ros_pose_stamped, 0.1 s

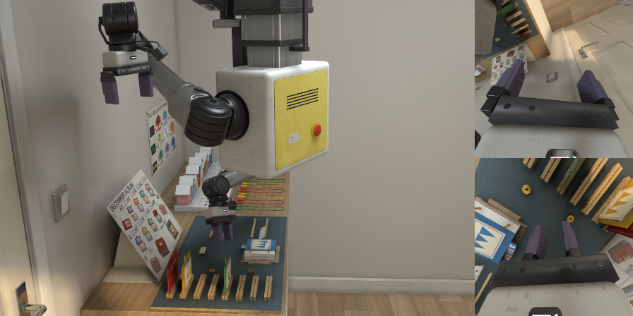R 246 -38 120, -38 26 -89, 22 96 18, 30. L 140 391 671, -3 -1 -100, -1 100 -1, 94. Base. Camera -829 1178 855, 61 -74 -27, -78 -63 -3
right_pose: {position: {x: 0.2460, y: -0.0383, z: 0.1199}, orientation: {x: -0.092, y: -0.968, z: -0.113, w: 0.205}}
right_gripper: {position: 0.0300}
left_pose: {position: {x: 0.1400, y: 0.3905, z: 0.6710}, orientation: {x: 0.004, y: -1.000, z: 0.007, w: 0.015}}
left_gripper: {position: 0.0940}
base: {forward: 0.0000, left: 0.0000, turn_left: 0.000}

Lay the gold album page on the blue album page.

right_pose: {position: {x: 0.2684, y: -0.0039, z: 0.1300}, orientation: {x: -0.212, y: -0.929, z: -0.147, w: 0.266}}
right_gripper: {position: 0.0306}
left_pose: {position: {x: 0.1396, y: 0.3907, z: 0.6711}, orientation: {x: 0.004, y: -1.000, z: 0.007, w: 0.015}}
